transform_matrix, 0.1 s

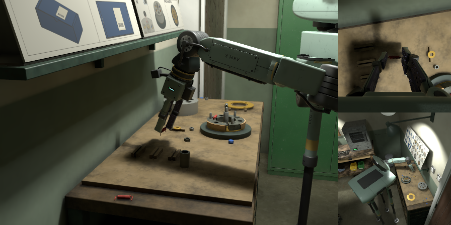R 714 -33 931, 28 -24 -93, -67 -75 -1, 36. Camera 995 932 1244, -28 -92 -27, -95 30 -1
matrix: 0.692 -0.666 0.278 0.714 -0.621 -0.746 -0.240 -0.033 0.367 -0.006 -0.930 0.931; gripper: 0.036

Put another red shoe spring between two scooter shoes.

matrix: 0.549 -0.810 0.204 0.667 -0.762 -0.586 -0.275 -0.034 0.343 -0.004 -0.939 0.951; gripper: 0.028
